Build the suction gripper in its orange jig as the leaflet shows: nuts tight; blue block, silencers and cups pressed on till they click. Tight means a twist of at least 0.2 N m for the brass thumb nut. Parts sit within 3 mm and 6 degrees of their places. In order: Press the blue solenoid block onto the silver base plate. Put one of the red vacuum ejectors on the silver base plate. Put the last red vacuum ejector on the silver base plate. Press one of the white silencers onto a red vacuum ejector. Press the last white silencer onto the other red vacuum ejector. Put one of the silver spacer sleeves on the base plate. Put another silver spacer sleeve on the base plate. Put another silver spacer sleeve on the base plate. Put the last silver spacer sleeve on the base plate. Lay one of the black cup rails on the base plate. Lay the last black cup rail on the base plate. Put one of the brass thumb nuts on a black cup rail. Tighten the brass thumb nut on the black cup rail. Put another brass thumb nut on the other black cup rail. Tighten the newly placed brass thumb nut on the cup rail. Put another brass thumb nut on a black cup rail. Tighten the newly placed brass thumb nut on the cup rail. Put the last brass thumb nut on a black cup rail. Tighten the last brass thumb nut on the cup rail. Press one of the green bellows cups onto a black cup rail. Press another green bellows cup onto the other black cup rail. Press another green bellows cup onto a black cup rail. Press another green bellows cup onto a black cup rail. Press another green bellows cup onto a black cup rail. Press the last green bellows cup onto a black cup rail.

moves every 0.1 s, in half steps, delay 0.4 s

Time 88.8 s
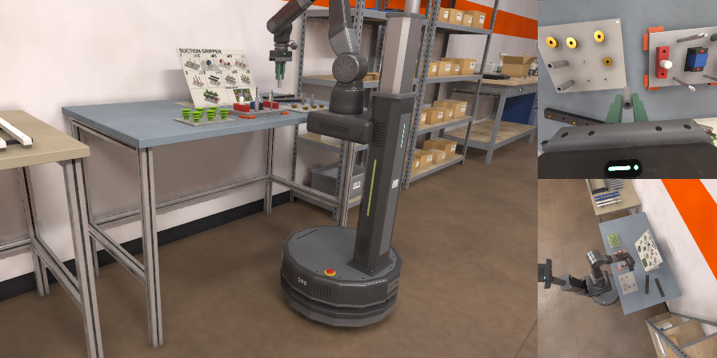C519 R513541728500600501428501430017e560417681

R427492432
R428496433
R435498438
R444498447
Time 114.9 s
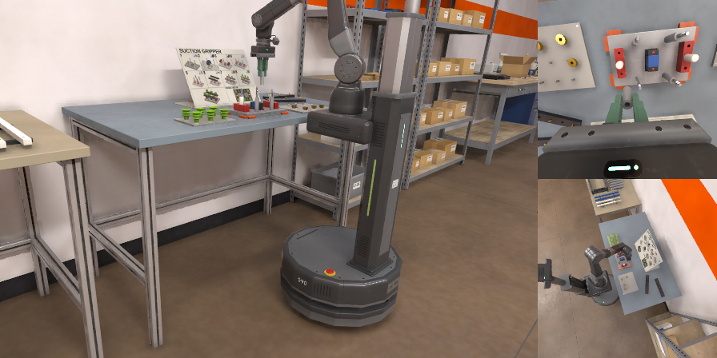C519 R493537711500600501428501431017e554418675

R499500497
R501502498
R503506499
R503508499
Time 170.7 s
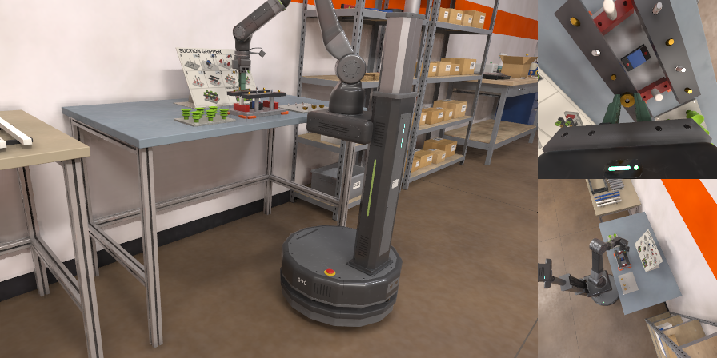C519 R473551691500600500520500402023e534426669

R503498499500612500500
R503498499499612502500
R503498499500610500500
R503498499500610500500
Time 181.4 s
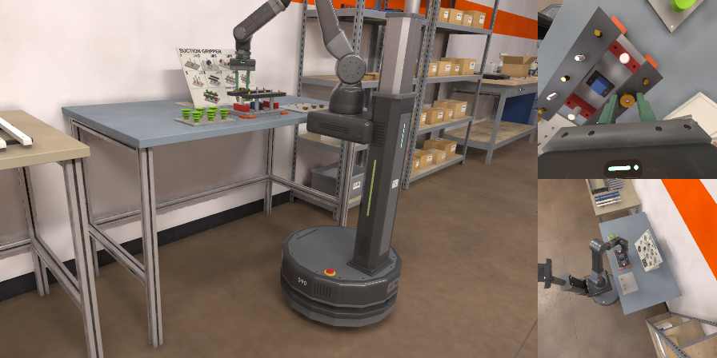C519 R473551691500600501401500484033e534426669

R503500499500390500500
R503498499500388500500
R502498501500388500500
R502498501500390500500
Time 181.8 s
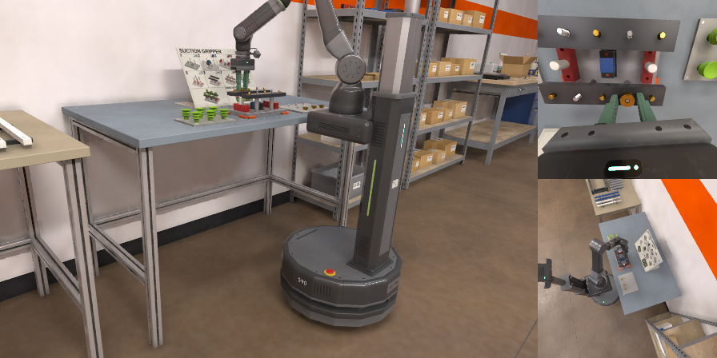C519 R473551691499600500445500416033e534426669

R504498502500390500500
R504498502502390501500
R503498499502390501500
R503500499500390500500
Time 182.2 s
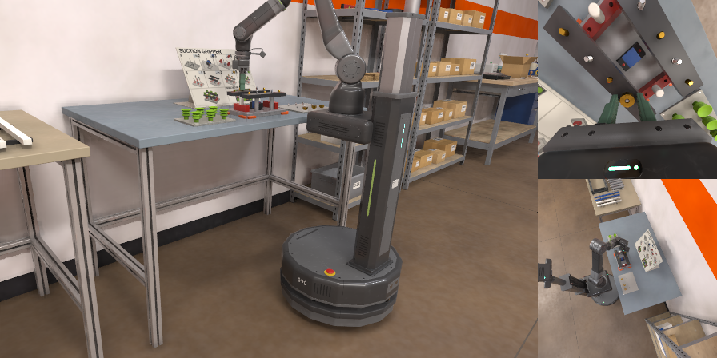C519 R473551691500600500525500403033e534426670

R502500501500390500500
R502498501500388500500
R503498499500388500500
R503498499500390500500
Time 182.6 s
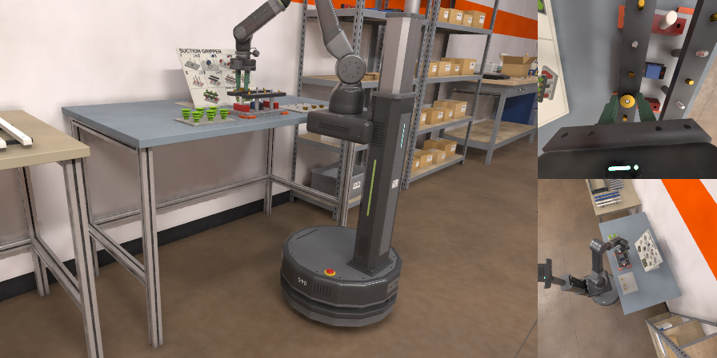C519 R473551691500600500588500453033e534426669

R502498501500390500500
R502498501500390500500
R502500501499398502500
R503500499499436502500
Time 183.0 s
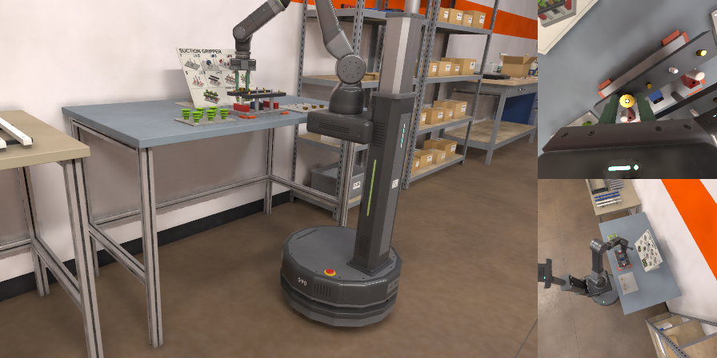C519 R473551691500600500594500534033e534426670

R504498500500476500500
hold
R502498501
R502498501500502500467
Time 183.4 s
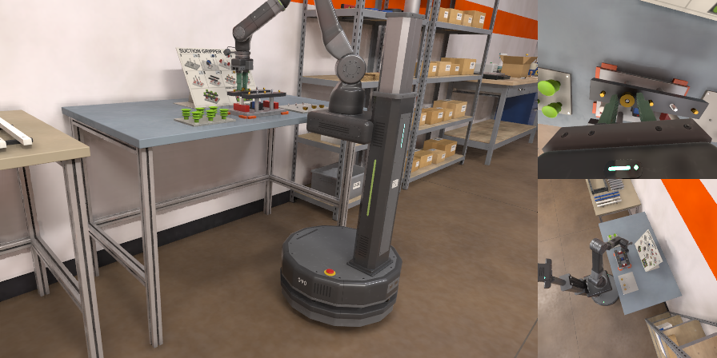C519 R473551691500600500540500592033e534426669

hold
hold
hold
R502500501
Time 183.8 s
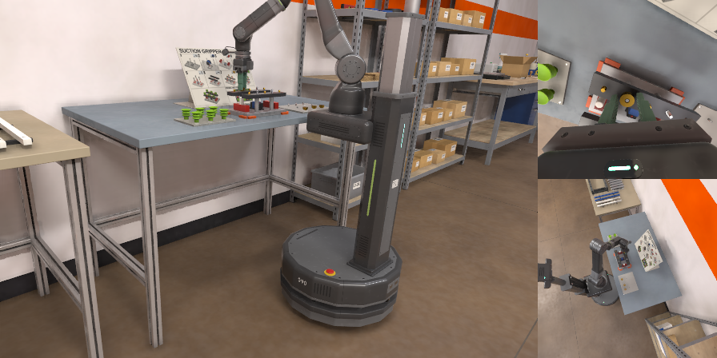C519 R473551691501600500530500595033e534426669

hold
R502500501500508500500
R502500501500546500500
R502500501500588500500
R502500501500606500500
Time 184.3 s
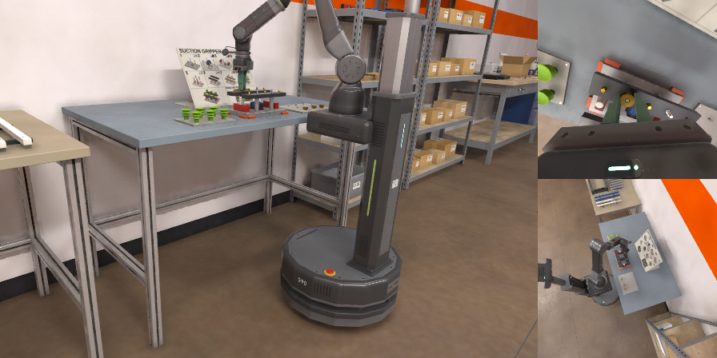C519 R473551691501600500531500595023e534426669

R502500501500610500500
R502500501502610501500
R502500501502610501500
R502500501500612500500
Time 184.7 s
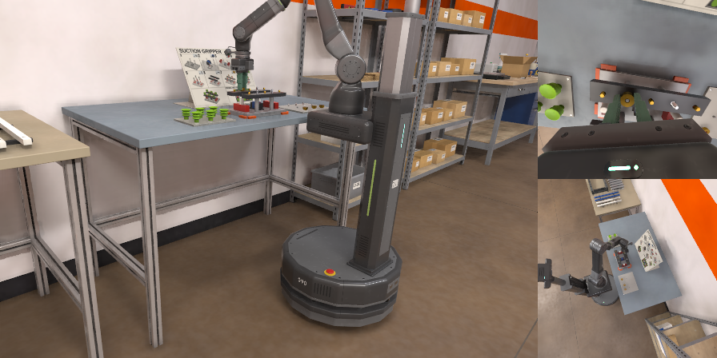C519 R473551691501600500561500580023e534426670

R502500501500612500500
R504500502500610500500
R504500502500610500500
R504500502500612500500
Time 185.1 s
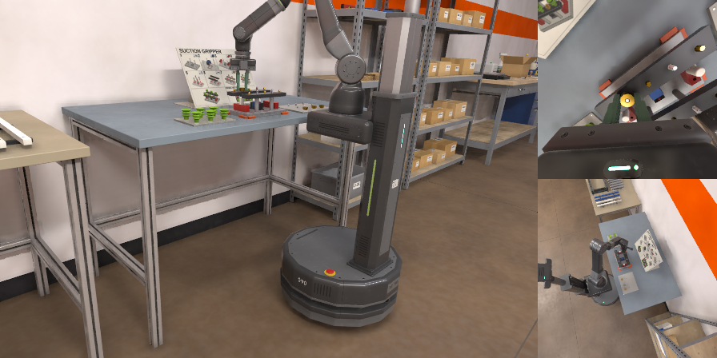C519 R473551691500600500600500509023e534426669

R504500502500612500500
R504500502500610500500
R504500500500610500500
R504500500500612500500
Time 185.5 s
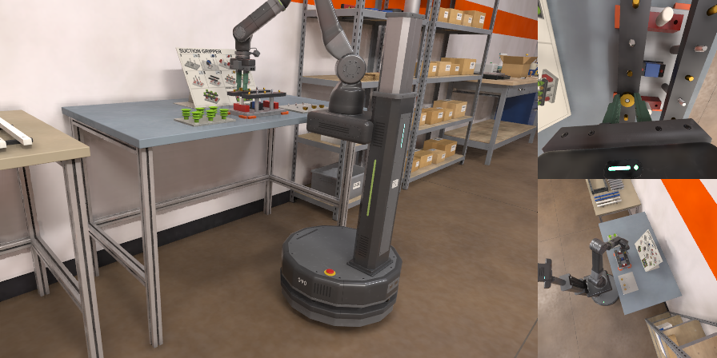C519 R473551691500600500574500432023e534426669

R504500500500612500500
R504500500500610500500
R504500500500610500500
R504500500500610500500
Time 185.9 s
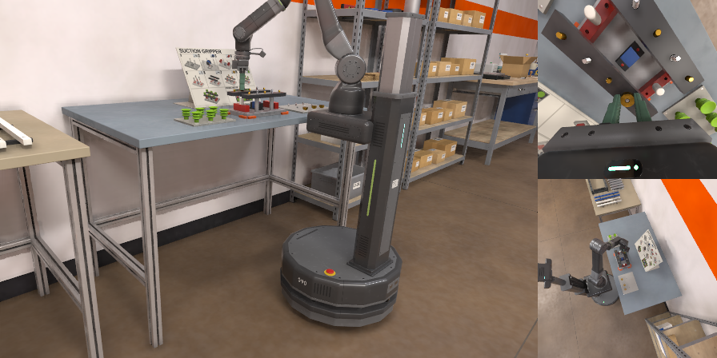C519 R473551691500600500499500400023e534426669

R504500500500612500500
R503500499500612500500
R503500499500610500500
R503500499500610500500
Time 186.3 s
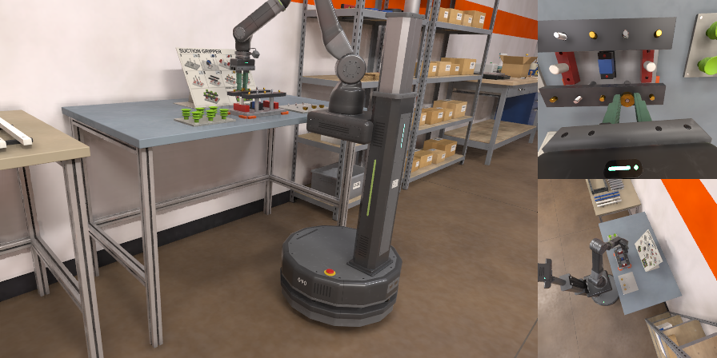C519 R473551691500600500425500434023e534426669

R503500499500612500500
R503500499500612500500
R503500499500610500500
R503500499500610500500
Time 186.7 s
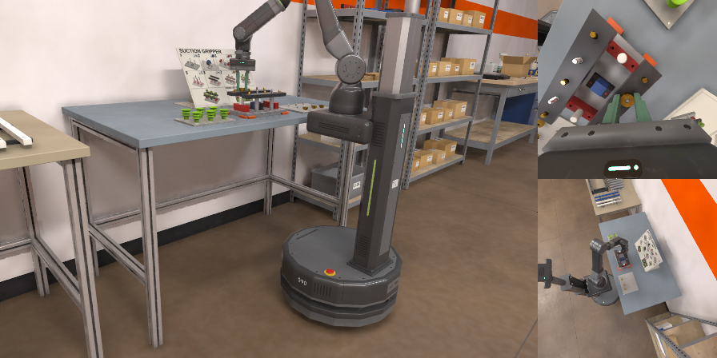C519 R473551691500600500401500511023e534426669

R503500499500604500500
R502500501500564500500
R502500501500522500500
R502500501500504500500
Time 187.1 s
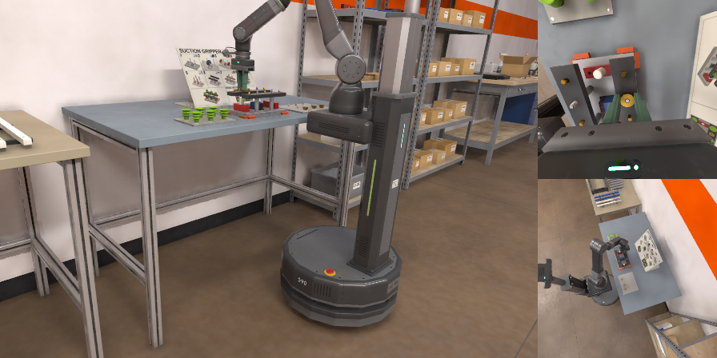C519 R473551691500600500441500581023e534426669

hold
R502500501500500500510
hold
hold
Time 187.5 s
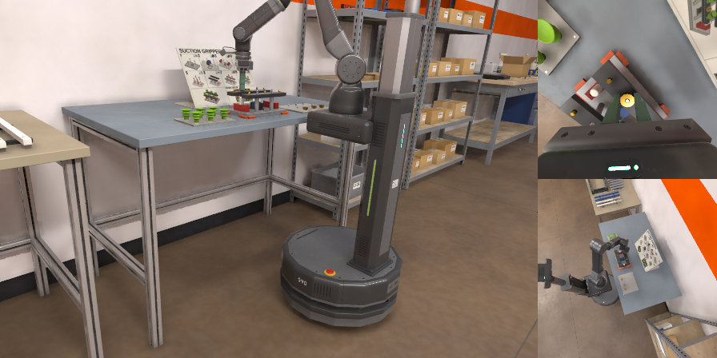C519 R473551691500600500487500599023e534426669

hold
R503498499500492500500
R503498499500452500500
R503498499500410500500
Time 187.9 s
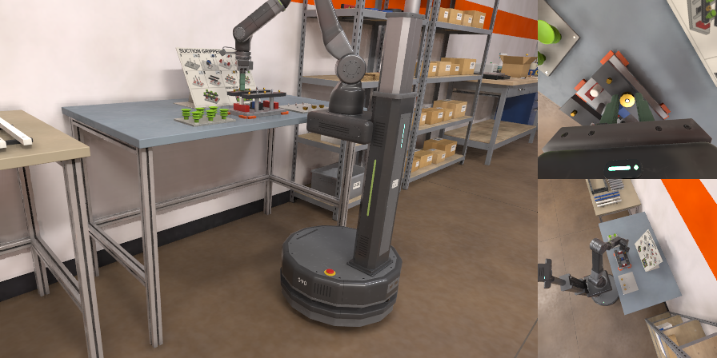C519 R473551691500600500487500599033e534426669

R502498501500392500500
R502498501499388502500
R502498501499388502500
R502498501500388500500
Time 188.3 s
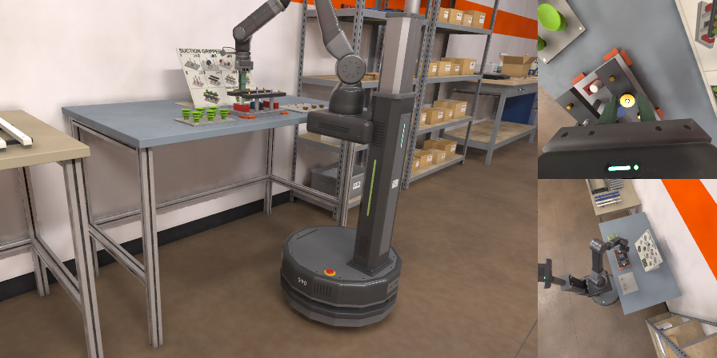C519 R473551691501600500463500593033e534426669

R503500499500388500500
R503500499500386500500
R504498502500386500500
R502498501500388500500
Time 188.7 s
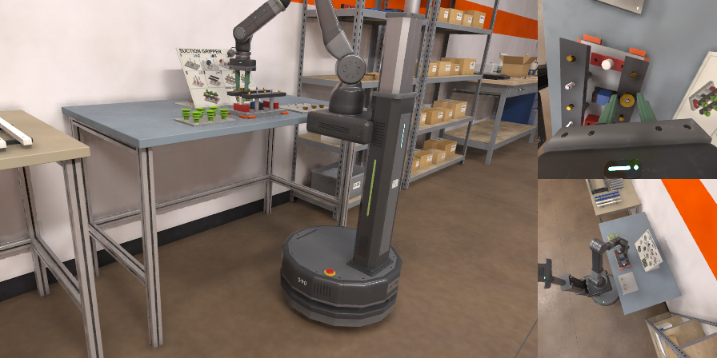C519 R473551691500600500406500535033e534426669

R502498501500388500500
R503500499500388500500
R503500499500388500500
R503498499500386500500
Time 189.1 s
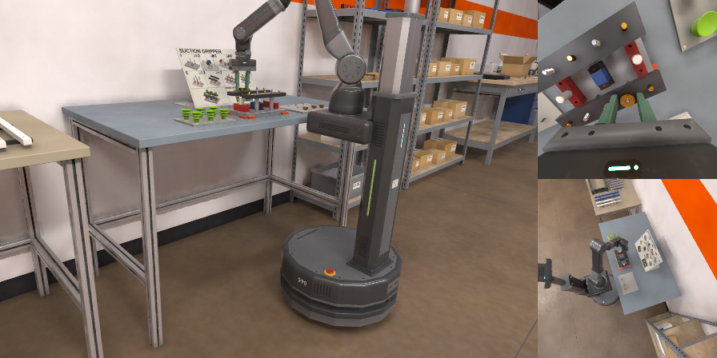C519 R473551691500600500412500452033e534426669

R502498501500386500500
R502498501500388500500
R502500501500388500500
R503498499500388500500
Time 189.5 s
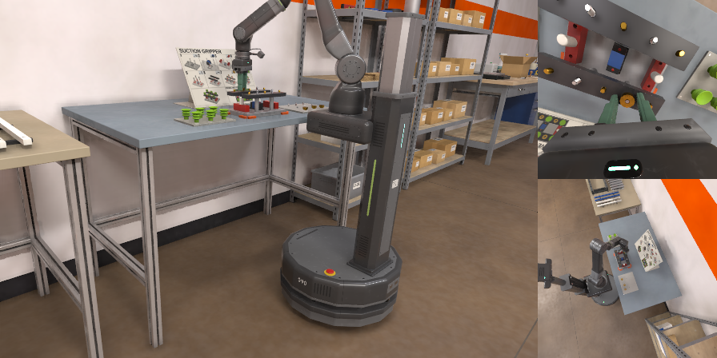C519 R473551691500600500477500403033e534426669

R503498499499388502500
R502498501499394502500
R504500502502434501500
R502500501502476501500
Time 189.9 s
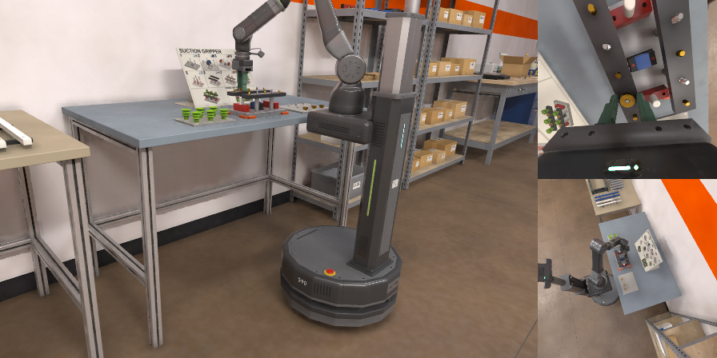C519 R473551691500600500558499419033e534426670

R503498499
hold
R502498501500502500467
hold
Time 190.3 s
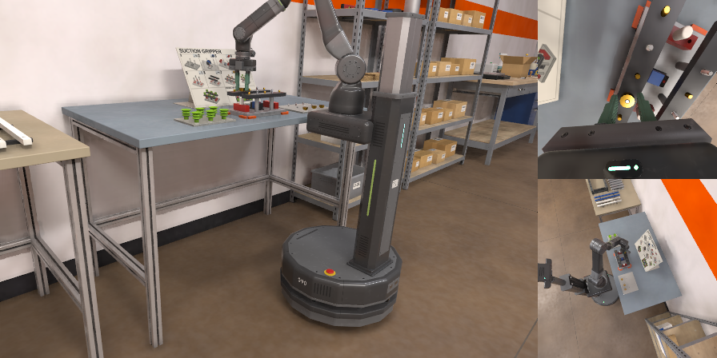C519 R473551691500600500594500467033e534426670

hold
hold
R503498499500506500500
R503498499500540500500
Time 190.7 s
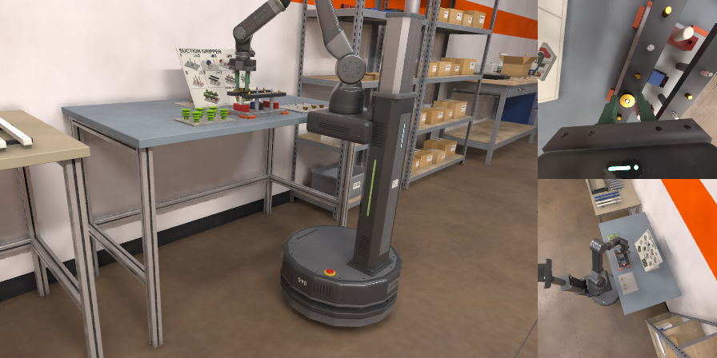C519 R473551691500600500594500467031e534426669

R503498499500576500500
R502498501500594500500
R502498501500596500500
R502498501500596500500
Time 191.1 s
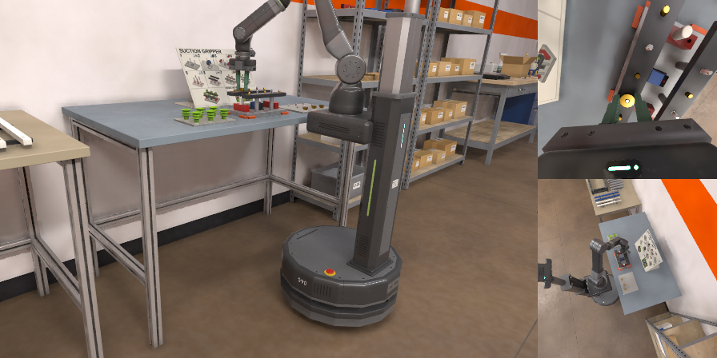C519 R473551691500600500592500462025e534426669

R502498501500596500500
R502498501499596502500
R503498499499598502500
R502498501500598500500
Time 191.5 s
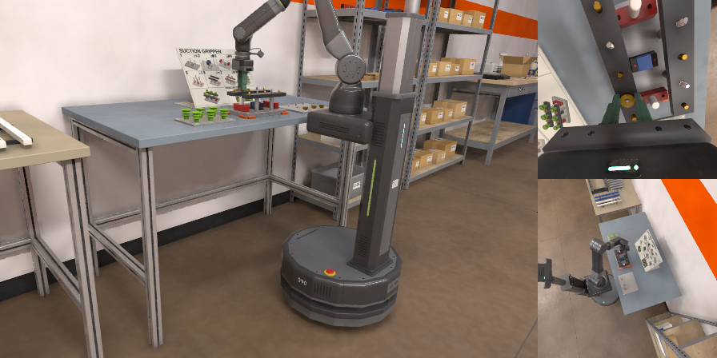C519 R473551691500600500547500412025e534426669

R502498501500596500500
R502498501500596500500
R502498501500596500500
R502498501500596500500
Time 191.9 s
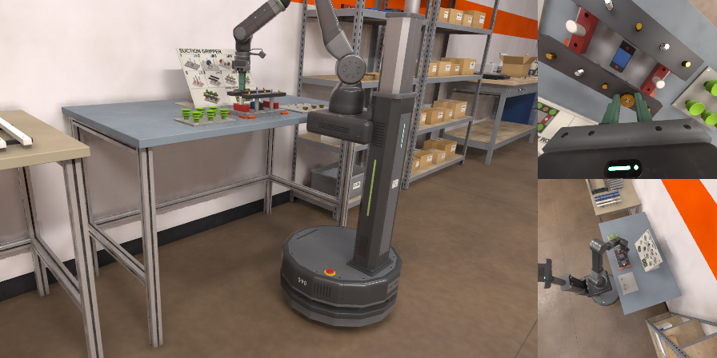C519 R473551691500600500476500403025e534426669

R502498501500594500500
R502498501500584500500
R502498501500572500500
R502498501500566500500
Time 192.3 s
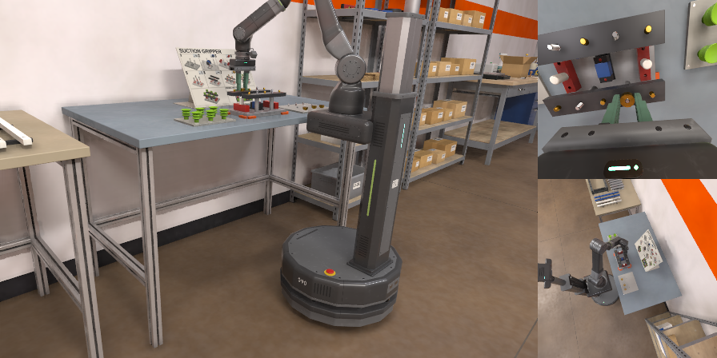C519 R473551691500600500418500443025e534426669

R502498501500564500500
R503498499500564500500
R503498499502564501500
R503500499502564501500
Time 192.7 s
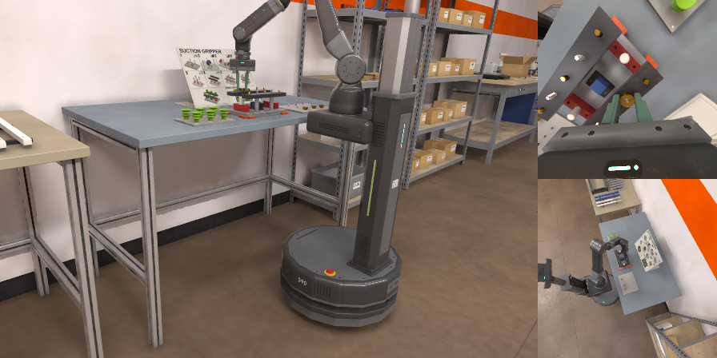C519 R473551691500600500400500500025e533426669

R503500499499562502500
R503500499499548502500
R502500501500534500500
R504498502500526500500
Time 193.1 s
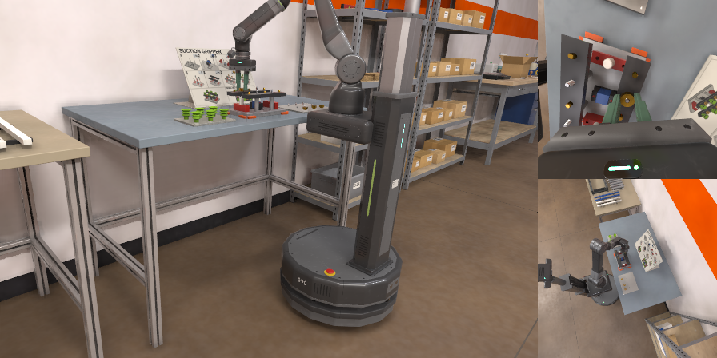C519 R473551691501600501411500546023e533426669

R504498502500524500500
R503498499500522500500
R503498499500522500500
R503498499500524500500
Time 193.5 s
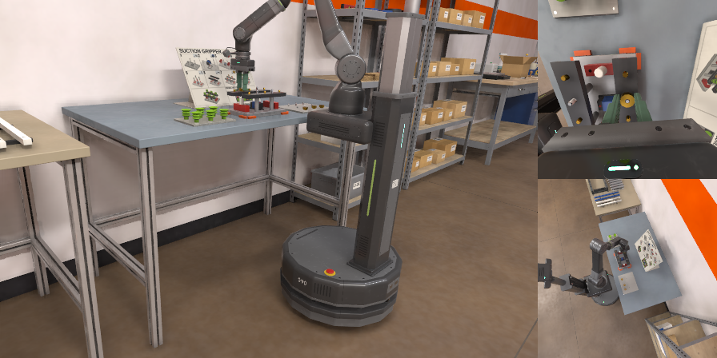C519 R473551691500600500430500571024e534426669

R502498501500524500500
R502498501500522500500
R502498501499522502500
R502498501499522502500
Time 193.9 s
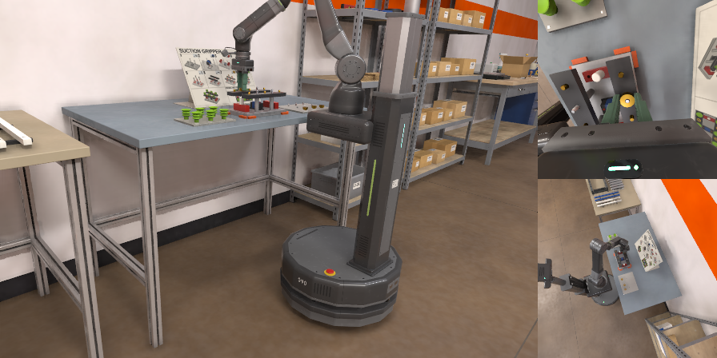C519 R473551691500600500442500582025e534426669

R503500499500526500500
R503500499500540500500
R502500501500550500500
R504498502500536500500
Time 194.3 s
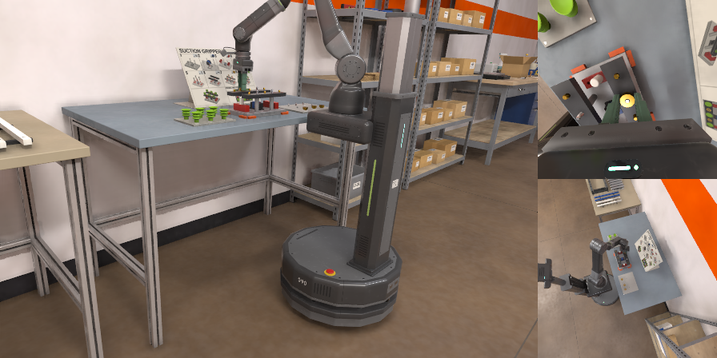C519 R473551691500600500456500590025e534426669

hold
hold
hold
R502498501500502500510
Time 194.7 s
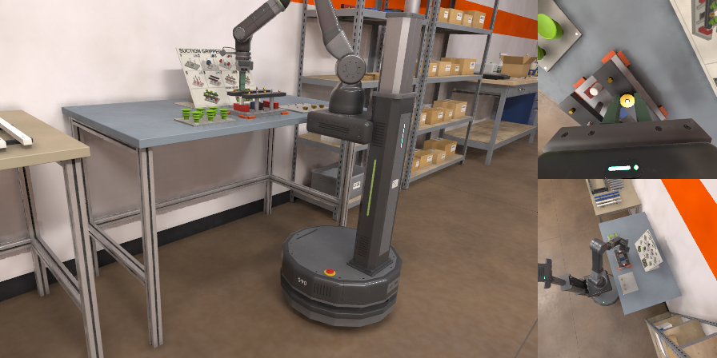C519 R473551691500600500484500599024e534426669

hold
hold
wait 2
R503500499
R503500499500474500500
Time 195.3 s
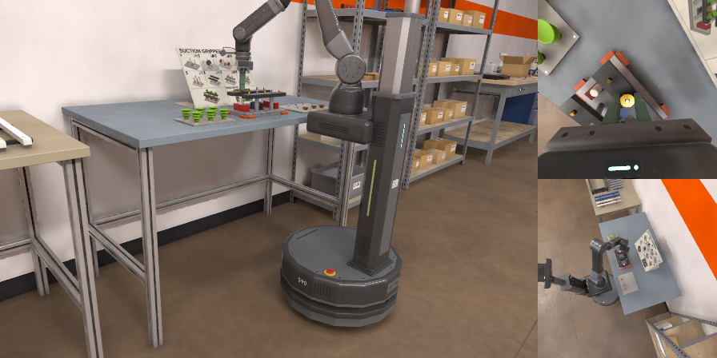C519 R473551691500600500486500599023e534426670

R503498499500428500500
R502498501500396500500
R502498501500386500500
R502500501500386500500
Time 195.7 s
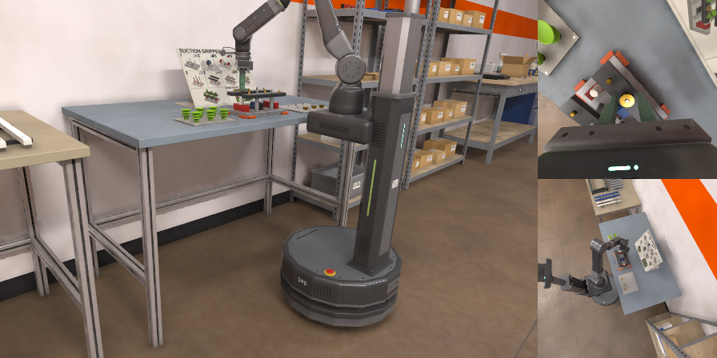C519 R473551691500600500485500599033e533426670

R503498499500386500500
R503498499500384500500
R502498501500384500500
R504500502500386500500
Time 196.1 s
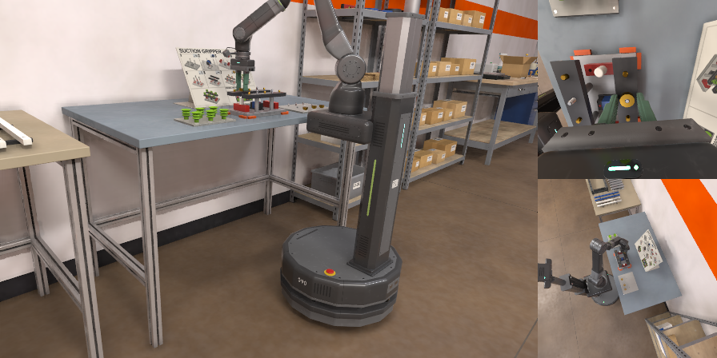C519 R473551691501600500421500561033e533426669

R504500502500386500500
R503498499500384500500
R503498499500384500500
R503498499500412500500
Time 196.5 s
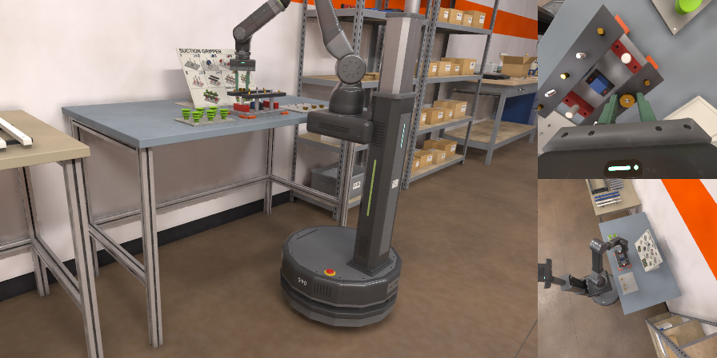C519 R473551691500600501402500479033e534426669

R502498501500458500500
hold
hold
hold
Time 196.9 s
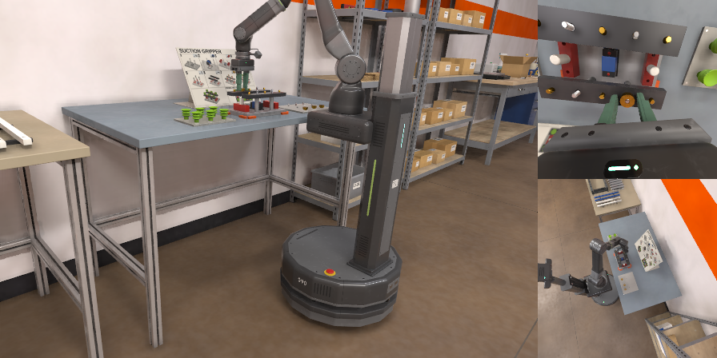C519 R473551691500600500451500413033e534426669

R502500501500500500467
hold
hold
R503498499
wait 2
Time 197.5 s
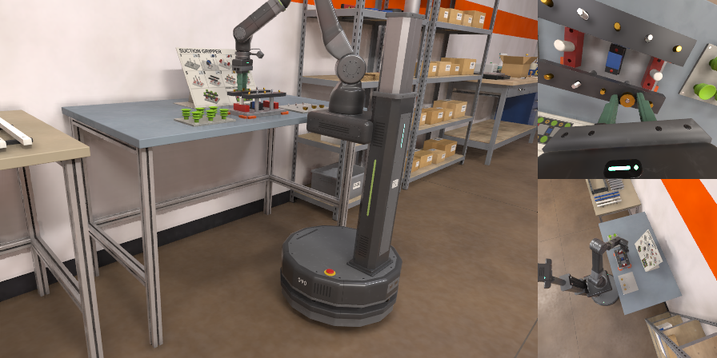C519 R473551691500600500460500408033e534426669

R504498500500516500500
R504498500500542500500
R502498501500562500500
R502498501500568500500
R502498501499570502500
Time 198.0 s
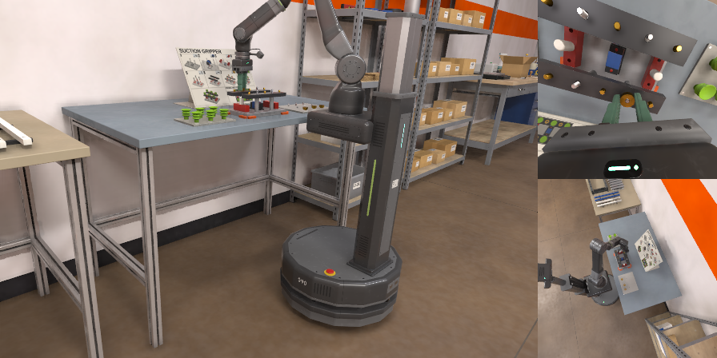C519 R473552691500600500460500408024e534426669

R502498501499572502500
R502498501500560500500
R503498499500542500500
R503498499500528500500
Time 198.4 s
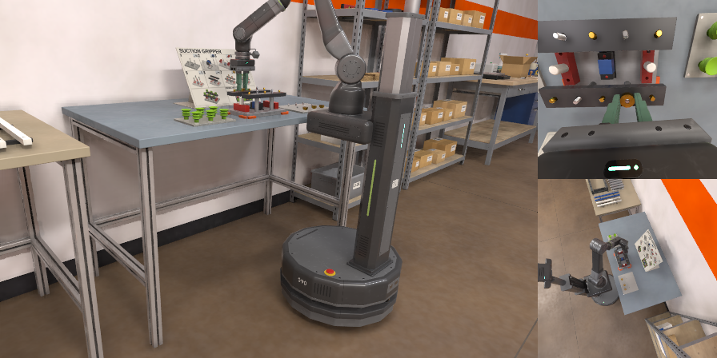C519 R473551691500600500428500431025e533426669

R502498501500524500500
R502498501500522500500
R502498501500522500500
R503498499500532500500
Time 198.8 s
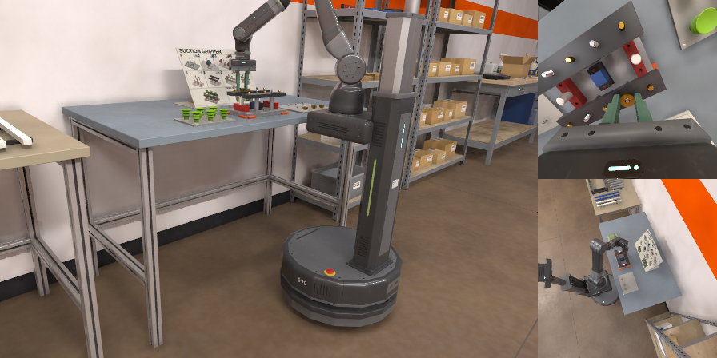C519 R473551691500600500406500467025e534426669

R503498499500552500500
R503498499499566502500
R502498501499570502500
R504498502500560500500
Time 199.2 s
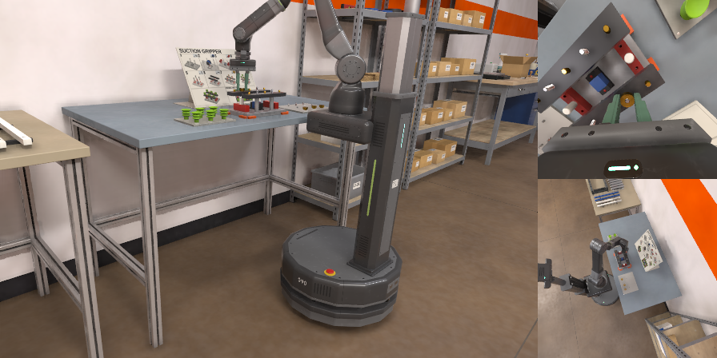C519 R473551691500600500401500484023e533426669

R504498502500542500500
R503500499500528500500
R503500499500524500500
R503500499500522500500
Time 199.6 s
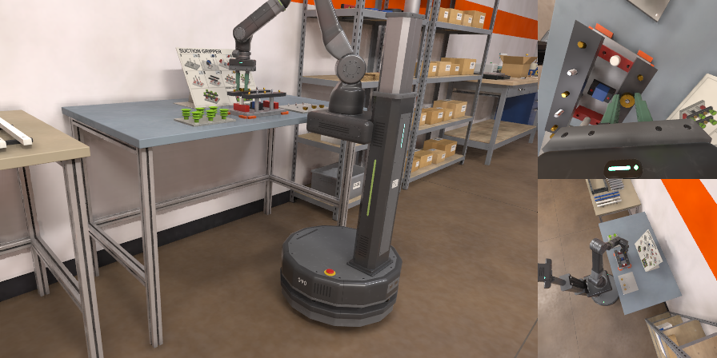C519 R473551691500600500404500527025e534426669

R502498501500522500500
R502498501500532500500
R503498499500552500500
R503498499500566500500
